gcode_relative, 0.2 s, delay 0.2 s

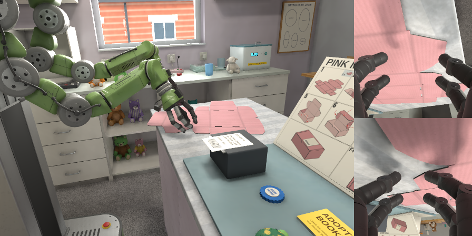R 583 -82 885, 49 -32 -81, 56 83 0, 31, tips 18 -23 147, 18 24 147, -18 23 147, -18 -23 147. L 560 195 919, 39 -17 -90, 41 91 0, 69, tips 18 43 147, 18 -43 147, -18 -43 147, -18 43 147. Base. Camera 441 -850 1208, 12 93 -35, 99 -14 -5

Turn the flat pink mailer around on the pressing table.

T1 G91 G1 X42.1 Y-19.7 Z1.3 A-0.5 B-0.8 C4.1 S30.5
T2 G91 G1 X0.0 Y0.3 Z-0.1 A0.0 B0.0 C0.0 S69.5
